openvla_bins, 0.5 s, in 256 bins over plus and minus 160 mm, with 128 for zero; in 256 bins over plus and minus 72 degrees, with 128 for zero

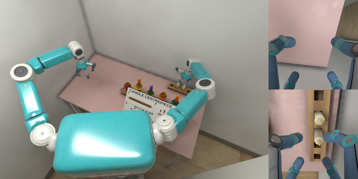R 398 -62 1258, -1 54 84, 94 -27 19, 49, tips 0 -31 123, 32 0 123, 0 31 123, -32 0 123. L -328 -116 1077, 0 53 85, 45 75 -48, 78, tips 0 45 123, 45 0 123, 0 -45 123, -45 0 123. Base. Camera 1177, 0 -54 -84

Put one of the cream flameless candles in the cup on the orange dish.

141 128 137 128 128 128 100 128 128 128 127 128 128 128 127 128 128 128 128 128 128 128 128 128 128 158 128 128 128 128 128 128 128 128 128 128 128 128 128 128 128
